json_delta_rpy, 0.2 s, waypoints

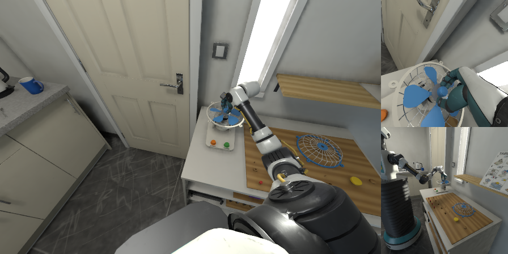R 518 -492 187, -1 -1 -100, 98 -20 -1, 28, tips 16 25 124, 24 68 125, 6 69 125, -10 40 66, -22 39 59. Base. Head -26 47. Camera 70 -41 705, 60 -30 -74, -44 -90 0

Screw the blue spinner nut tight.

{"arm": {"position": {"x": 0.4, "y": -1.2, "z": 0.8}, "rotation": {"roll": 0.4, "pitch": -0.3, "yaw": 26.4}, "grip": 0.29, "thumb": {"thumb_x": 0.0, "thumb_y": 0.5, "thumb_z": -0.1}, "index": {"index_x": 0.2, "index_y": -0.7, "index_z": 0.0}, "middle": {"middle_x": 0.0, "middle_y": 0.0, "middle_z": -0.1}, "ring": {"ring_x": 0.0, "ring_y": 0.0, "ring_z": 0.1}, "little": {"little_x": 0.2, "little_y": 0.0, "little_z": 0.2}}, "base": {"forward": 0.0, "left": 0.1, "turn_left": 0.0}}
